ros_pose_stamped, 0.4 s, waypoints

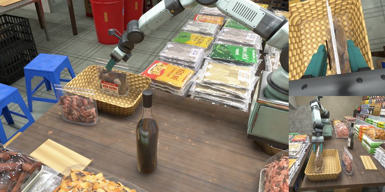R -37 -763 155, 0 -57 -82, -100 0 -1, 42. Camera 874 -191 757, -74 -33 -59, -40 91 0
pose: {position: {x: -0.0373, y: -0.7628, z: 0.1547}, orientation: {x: 0.674, y: -0.675, z: 0.214, w: 0.210}}
gripper: {position: 0.0416}

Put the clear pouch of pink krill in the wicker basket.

pose: {position: {x: -0.0185, y: -0.7590, z: 0.2004}, orientation: {x: 0.676, y: -0.668, z: 0.221, w: 0.218}}
gripper: {position: 0.0476}
